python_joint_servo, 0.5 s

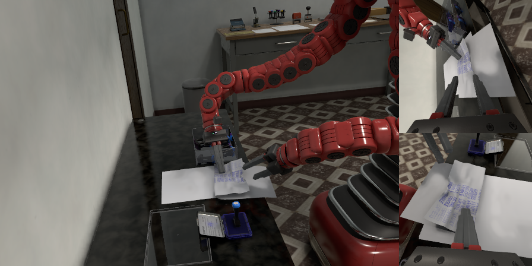R joints -11 18 9 8 50 -31 80, 628 11 496, -7 64 -76, 99 10 -1, 0. L joints 2 -2 31 26 105 -17 59, 547 137 546, 55 -61 -56, -64 11 -76, 36. Torso joints 420. Camera 726 1095 1075, -3 -93 -37, -99 7 -9
right.servo_j([-0.197, 0.306, 0.154, 0.136, 0.878, -0.539, 1.394])
right.gripper.move(0.000)
left.servo_j([0.040, -0.028, 0.549, 0.448, 1.825, -0.294, 1.035])
left.gripper.move(0.036)
torso.move(0.420)

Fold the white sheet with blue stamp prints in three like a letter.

right.servo_j([-0.208, 0.308, 0.158, 0.131, 0.878, -0.535, 1.385])
left.servo_j([0.471, -0.116, 0.225, 0.421, 1.896, -0.359, -0.050])
